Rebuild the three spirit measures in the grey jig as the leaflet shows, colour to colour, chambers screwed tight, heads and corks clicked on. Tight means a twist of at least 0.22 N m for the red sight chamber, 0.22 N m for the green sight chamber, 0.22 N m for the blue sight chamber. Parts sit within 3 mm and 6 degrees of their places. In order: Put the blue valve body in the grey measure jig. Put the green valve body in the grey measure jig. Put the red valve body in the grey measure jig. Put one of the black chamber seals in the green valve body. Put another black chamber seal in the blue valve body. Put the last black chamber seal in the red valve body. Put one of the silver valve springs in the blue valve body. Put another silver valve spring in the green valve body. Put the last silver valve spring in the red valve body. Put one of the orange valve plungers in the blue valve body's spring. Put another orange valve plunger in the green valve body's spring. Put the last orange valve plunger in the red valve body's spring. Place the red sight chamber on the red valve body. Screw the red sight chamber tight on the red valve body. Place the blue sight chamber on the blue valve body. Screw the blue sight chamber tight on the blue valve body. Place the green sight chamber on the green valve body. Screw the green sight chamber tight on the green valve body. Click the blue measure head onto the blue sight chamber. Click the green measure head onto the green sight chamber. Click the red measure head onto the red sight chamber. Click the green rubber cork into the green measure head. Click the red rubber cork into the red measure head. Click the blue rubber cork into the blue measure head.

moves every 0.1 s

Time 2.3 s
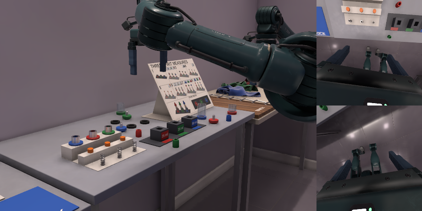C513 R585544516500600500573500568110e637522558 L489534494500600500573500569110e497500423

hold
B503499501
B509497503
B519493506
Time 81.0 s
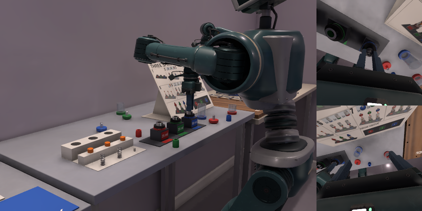C513 R556553644499600501561500579110e628519646 L531586587500600500538500593023e487518528

hold
hold
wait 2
L500497500
L500493500
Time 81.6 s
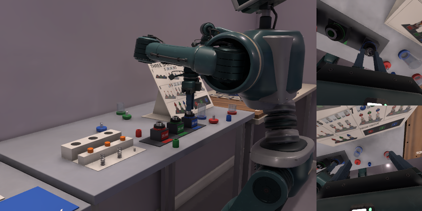C513 R556553644499600501561500579110e628519646 L531585587500600500538500593027e487518528

L500489500
L498487497500500500504
L489485486
L479485473e481487471
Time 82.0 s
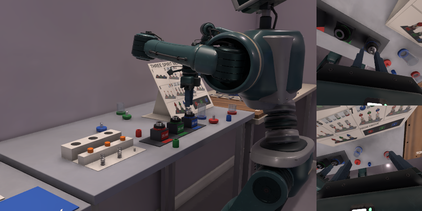C513 R557553644499600501561500579110e628519646 L528579583500600500538500593031e485515525

L471491462
L469498457
L468503455
L467504455
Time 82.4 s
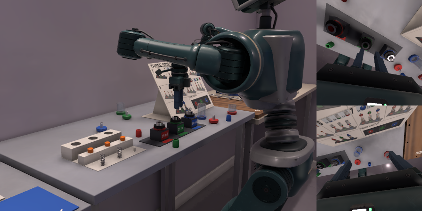C513 R556553644499600501561500579110e629519646 L516578566500600501538499592031e475513507

L467505455
L467506456
L468506457e492502443
L468506456e497502443
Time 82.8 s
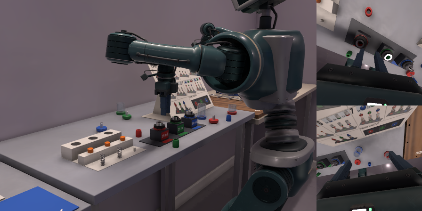C513 R556553644499600501561500579110e629519646 L502581547500600501538499592031e470514483

L468505456e501504442
L467505456e506505443
L467505457
L468505456
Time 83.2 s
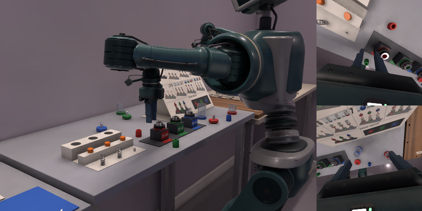C513 R556553644499600501561500579110e628520646 L488583529500600500538500592031e472517459

L468505456
L468506456
L467506457
L469507459
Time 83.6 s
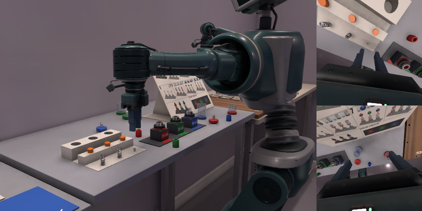C513 R556553644499600501561500579110e628520646 L475585510500600500538500593031e481521438

L473508464
L477509469
L482509476
L486510482
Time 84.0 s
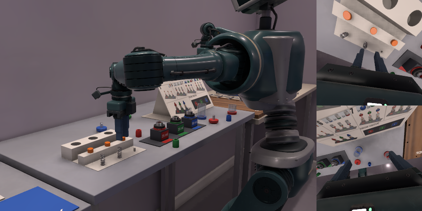C513 R556553644499600501561500579110e628520646 L466589498500600500538500592031e488524428

L492509489
L496507494
L498504498
hold
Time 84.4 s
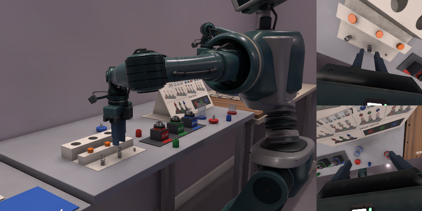C513 R556553644499600501561500579110e628520646 L464592496500600500538500592031e489525426

hold
hold
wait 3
L500509500
L501516500
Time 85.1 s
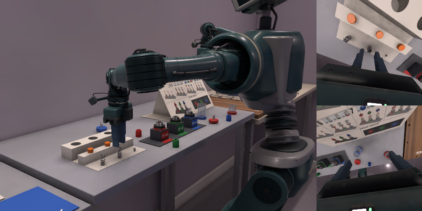C513 R556553644499600501561500579110e628520646 L465594496500600499538501593031e489525426

L501517500
L500513500e498499501
L500507500e499498500
Le500499500
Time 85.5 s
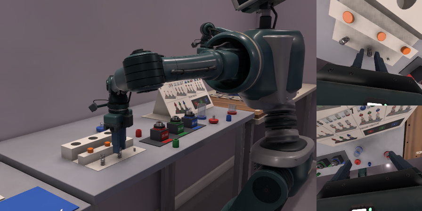C513 R556553644499600501561500579110e628519646 L465598496500600499538501593031e488525427

hold
L500500500500500500469
hold
hold
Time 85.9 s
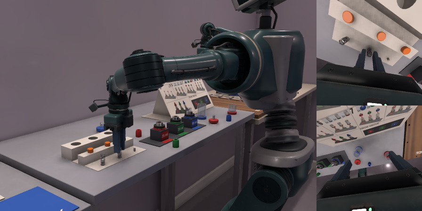C513 R556553644499600501561500579110e628519646 L465598496500600499538501593017e488525427

hold
hold
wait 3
L500496500
L500492500
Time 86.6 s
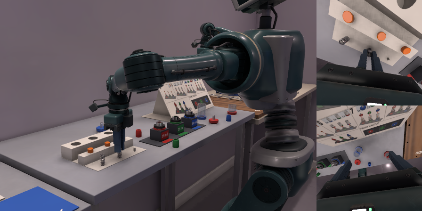C513 R556553644499600501561500579110e628519646 L465598496500600499538501593014e488525427

L500487500
L501483502
L508475511
L516469522
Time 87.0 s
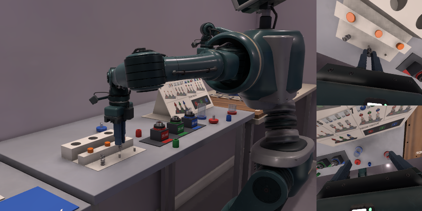C513 R556553644499600501561500579110e628519646 L466591497500600500538500593014e489524427

L524472534e483488522
L530480542
L533487545
L533491546
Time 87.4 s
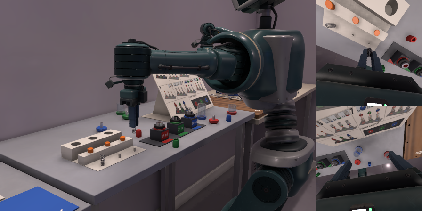C513 R556553644499600501561500579110e628519646 L477581514499600499538501593014e480519439

L534492547e478486550
L534493546
L534493546
L534492547
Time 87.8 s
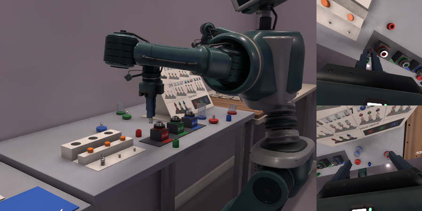C513 R556553644499600501561500579110e628520646 L492578533499600499538501593014e472514462

L533493547
L533494547
L531496543e503493555
L529498539e506494549
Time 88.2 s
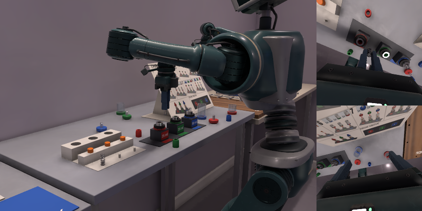C513 R556553644499600501561500579110e628519646 L505576552500600499538501593014e471511487

L523500532e508496540
L519503526
L513505519
L508507512
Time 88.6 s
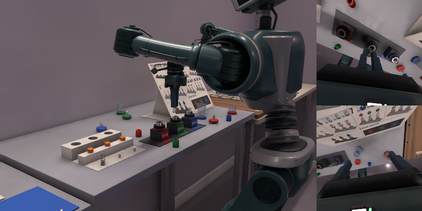C513 R556553644499600501561500579110e628519646 L513576563500600500538501593014e474511501

L503506505
hold
L500501500
hold
hold
